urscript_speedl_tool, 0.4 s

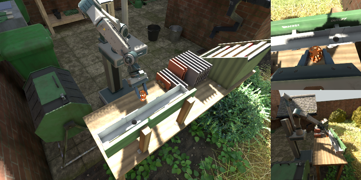R 48 669 545, 31 82 -48, -84 0 -55, 42. Base. Camera 965, 1 75 66, 100 -1 0

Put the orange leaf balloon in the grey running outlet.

speedl(in_tool([0.119, 0.185, 0.061, -0.13, 0.00, 0.20]), a=5)
rq_move(161)
set_base([0.000, 0.000, 0.000])
